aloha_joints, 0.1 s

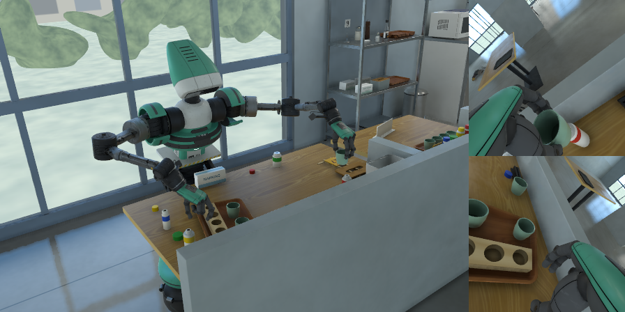R joints 109 64 -98 89 109 -52 -28, 602 -275 118, 2 0 -100, 68 73 1, 52, tips 15 13 124, 23 81 125, 6 80 125, -10 40 66, -22 39 60. L joints 89 63 -59 82 70 -66 15, 663 393 199, 8 0 -100, -100 2 -8, 45, tips 15 -14 124, 24 -74 126, 6 -75 125, -10 -42 57, -22 -41 52. Torso joints 162. Base. Camera 1815 -854 913, -78 48 -39, 54 84 -6
[1.545, 1.095, -1.026, 1.428, 1.219, -1.155, 0.268, 0.47, 0.015, -0.014, 0.124, 0.024, -0.074, 0.126, 0.006, -0.075, 0.125, -0.010, -0.042, 0.057, -0.022, -0.041, 0.052, 1.898, 1.123, -1.718, 1.561, 1.897, -0.903, -0.496, 0.54, 0.015, 0.013, 0.124, 0.023, 0.081, 0.125, 0.006, 0.080, 0.125, -0.010, 0.040, 0.066, -0.022, 0.039, 0.060, 0.162, 0.000, 0.000, 0.000]

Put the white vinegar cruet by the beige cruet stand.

[1.534, 1.069, -1.006, 1.508, 1.265, -1.171, 0.215, 0.32, 0.015, -0.030, 0.122, 0.024, -0.066, 0.124, 0.006, -0.067, 0.123, -0.011, -0.043, 0.056, -0.022, -0.042, 0.051, 1.902, 1.134, -1.696, 1.484, 1.872, -0.879, -0.423, 0.55, 0.015, 0.013, 0.124, 0.023, 0.081, 0.125, 0.006, 0.080, 0.125, -0.010, 0.040, 0.067, -0.021, 0.039, 0.059, 0.162, 0.000, 0.000, 0.000]
